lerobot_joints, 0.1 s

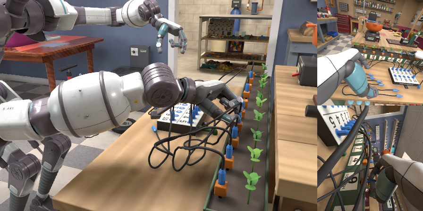R joints 93 33 -46 76 78 -33 -74, 1036 -142 102, 81 6 -58, 14 95 29, 0, tips 18 44 132, 27 69 138, 8 56 79. L joints 93 82 -52 126 69 -48 80, 689 286 194, 18 -62 -76, -96 -28 0, 50, tips 21 -9 153, 21 -106 154, 8 -54 93. Torso joints 284. Base. Camera 1085 -856 409, -35 86 -37, 93 37 0
{"right_j1.pos": 92.6, "right_j2.pos": 32.9, "right_j3.pos": -46.1, "right_j4.pos": 76.2, "right_j5.pos": 77.8, "right_j6.pos": -33.4, "right_j7.pos": -73.8, "right_grip.pos": 0, "right_thumb_x.pos": 17.8, "right_thumb_y.pos": 44.4, "right_thumb_z.pos": 132.2, "right_index_x.pos": 27.2, "right_index_y.pos": 68.8, "right_index_z.pos": 138.0, "right_middle_x.pos": 8.5, "right_middle_y.pos": 56.0, "right_middle_z.pos": 78.6, "left_j1.pos": 92.9, "left_j2.pos": 81.7, "left_j3.pos": -52.2, "left_j4.pos": 126.5, "left_j5.pos": 69.0, "left_j6.pos": -47.5, "left_j7.pos": 80.5, "left_grip.pos": 42, "left_thumb_x.pos": 21.3, "left_thumb_y.pos": -9.4, "left_thumb_z.pos": 153.4, "left_index_x.pos": 21.2, "left_index_y.pos": -106.0, "left_index_z.pos": 154.4, "left_middle_x.pos": 8.2, "left_middle_y.pos": -54.2, "left_middle_z.pos": 92.9, "t1.pos": 284.0, "forward.pos": 0.0, "left.pos": 0.0, "turn_left.pos": 0.0}

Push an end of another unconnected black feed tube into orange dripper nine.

{"right_j1.pos": 92.5, "right_j2.pos": 32.9, "right_j3.pos": -46.1, "right_j4.pos": 76.1, "right_j5.pos": 78.0, "right_j6.pos": -33.6, "right_j7.pos": -73.9, "right_grip.pos": 0, "right_thumb_x.pos": 26.8, "right_thumb_y.pos": 63.4, "right_thumb_z.pos": 121.3, "right_index_x.pos": 31.7, "right_index_y.pos": 48.8, "right_index_z.pos": 121.0, "right_middle_x.pos": 8.5, "right_middle_y.pos": 55.5, "right_middle_z.pos": 82.1, "left_j1.pos": 93.0, "left_j2.pos": 81.6, "left_j3.pos": -52.2, "left_j4.pos": 126.3, "left_j5.pos": 69.1, "left_j6.pos": -47.7, "left_j7.pos": 80.4, "left_grip.pos": 42, "left_thumb_x.pos": 21.9, "left_thumb_y.pos": -9.6, "left_thumb_z.pos": 153.2, "left_index_x.pos": 21.3, "left_index_y.pos": -106.1, "left_index_z.pos": 154.4, "left_middle_x.pos": 8.1, "left_middle_y.pos": -53.7, "left_middle_z.pos": 92.5, "t1.pos": 283.5, "forward.pos": 0.0, "left.pos": 0.0, "turn_left.pos": 0.0}
